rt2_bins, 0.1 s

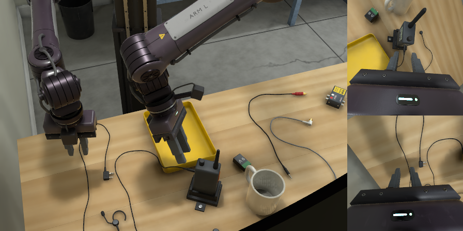R 412 -142 898, 0 0 -100, -2 100 0, 24. L 459 112 934, 35 34 -87, 92 -32 24, 32. Base. Camera 992 48 1668, -66 5 -75, 6 100 2

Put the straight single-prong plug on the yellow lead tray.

0 128 128 128 128 128 128 199 130 130 120 128 128 128 189 128 128 128
